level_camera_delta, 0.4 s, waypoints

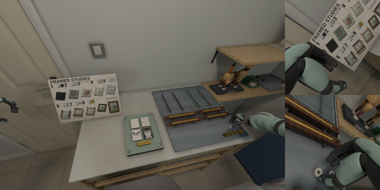R 593 621 385, 0 100 0, 32 0 95, 26, tips 13 20 105, 20 59 106, 5 58 105. L -525 356 258, 0 100 0, -5 0 -100, 30, tips 12 -18 104, 17 -61 105, 4 -61 105. Base. Head -12 42. Camera 668, 0 69 72, 100 0 0

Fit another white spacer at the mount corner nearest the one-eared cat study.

R499530501500500500499t500500500i500500500m500500500 L500500500500500500501t500500500i500500500m500500500 B500500500
